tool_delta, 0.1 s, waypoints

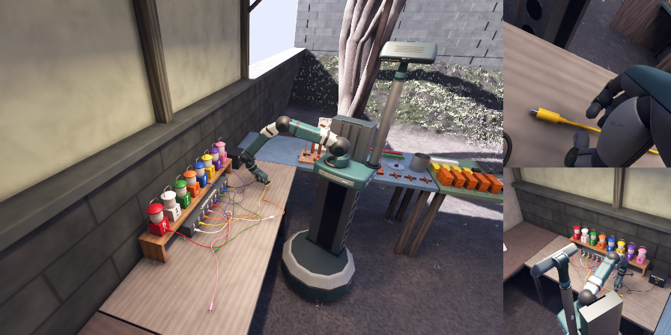R 96 953 1400, 12 98 17, 84 0 -55, 11, tips 18 29 106, 17 65 108, 7 43 74. Base. Camera 1752, 1 51 86, 100 -2 0

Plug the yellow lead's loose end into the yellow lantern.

R511503513500500500501t500500500i500500500m500500499 B500500500
